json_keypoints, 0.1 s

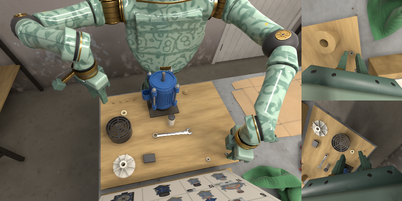R 445 -280 1034, 0 1 -100, -61 -79 0, 40. L 622 192 864, 0 0 -100, 96 -28 0, 25. Base. Camera 800 -112 1483, -59 2 -81, 7 100 -2
{"right": {"points": [445.3, -280.6, 1154.2, 463.4, -255.9, 1034.3, 426.7, -303.6, 1034.1]}, "left": {"points": [622.1, 192.3, 983.9, 643.6, 185.9, 864.0, 600.9, 198.5, 863.9]}, "base": [0.0, 0.0, 0.000]}

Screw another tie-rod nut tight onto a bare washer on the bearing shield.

{"right": {"points": [445.3, -280.6, 1154.1, 463.5, -256.0, 1034.2, 426.8, -303.7, 1034.0]}, "left": {"points": [621.8, 191.9, 967.3, 643.8, 188.4, 847.3, 599.8, 195.3, 847.3]}, "base": [0.1, -0.1, 0.000]}
